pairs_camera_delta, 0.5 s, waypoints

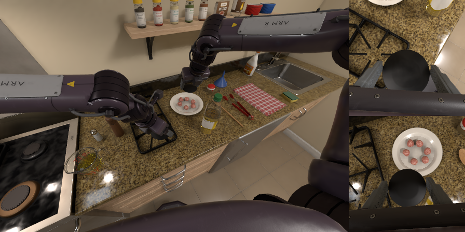R 78 -153 600, -11 27 96, 97 -19 16, 73. L -53 50 504, 27 33 90, 78 47 -41, 91. Base. Head -10 49. Camera 1544, 0 -66 -76

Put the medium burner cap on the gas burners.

R: position x=-5 y=+0 z=-2 rotation rx=+0.1 ry=+0.1 rz=-0.1 grip=-3 | L: position x=-5 y=+1 z=-2 rotation rx=+0.1 ry=+0.2 rz=-0.1 grip=-3 | base forward=-24 left=+88 turn_left=+6.3 | head pan=-0.2 tilt=+0.0
